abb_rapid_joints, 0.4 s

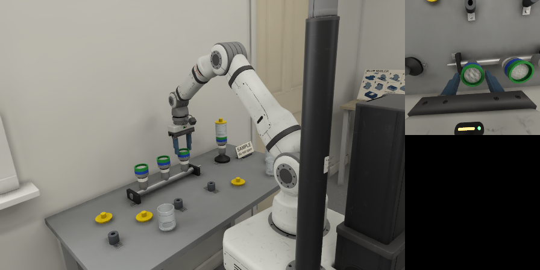R joints 1 40 83 0 57 -9, 676 -7 136, 0 0 -100, -15 99 0, 60. Torso joints 476. Base. Camera -382 613 585, 78 -54 -30, -58 -81 -6
MoveAbsJ [0.6,39.9,83.2,-0.2,57.1,-8.9], vmax, fine, tool0;
g_MoveTo 59.9;
Set_torso [476.1];
Set_base [0.0,0.0,0.0];

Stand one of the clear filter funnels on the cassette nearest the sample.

MoveAbsJ [0.6,39.5,83.2,-0.2,57.4,-9.0], vmax, fine, tool0;
g_MoveTo 65.0;
